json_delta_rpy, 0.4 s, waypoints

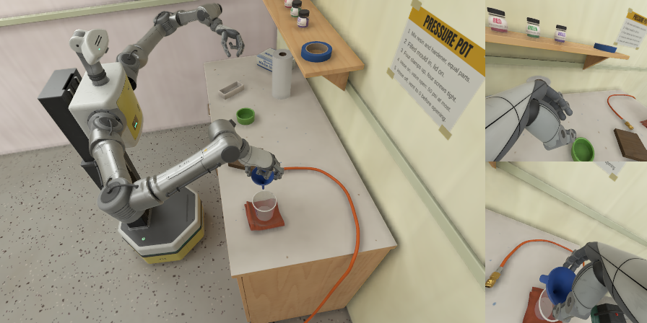R 648 -465 228, 1 9 -100, 97 -25 -1, 73, tips 12 8 134, 26 96 136, 7 97 135, -11 47 60. L 610 221 299, 0 -71 -71, -100 0 0, 26, tips 15 -30 134, 26 -71 135, 7 -72 135, -11 -43 71. Camera 572 -1055 984, 1 65 -76, 99 -10 -7

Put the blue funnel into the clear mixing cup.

{"right": {"position": {"x": 2.2, "y": -23.8, "z": -19.1}, "rotation": {"roll": -5.4, "pitch": 0.6, "yaw": -0.4}, "grip": 0.55, "thumb": {"thumb_x": -0.5, "thumb_y": 9.2, "thumb_z": -0.1}, "index": {"index_x": -1.0, "index_y": -2.9, "index_z": -0.3}, "middle": {"middle_x": 0.0, "middle_y": -4.2, "middle_z": 0.0}, "ring": {"ring_x": 0.0, "ring_y": 0.1, "ring_z": 0.0}}, "left": {"position": {"x": 0.2, "y": 0.2, "z": -0.1}, "thumb": {"thumb_x": -0.6, "thumb_y": 0.6, "thumb_z": 0.0}, "middle": {"middle_x": -0.5, "middle_y": -0.7, "middle_z": 0.1}, "ring": {"ring_x": 0.0, "ring_y": 0.0, "ring_z": 0.1}}}
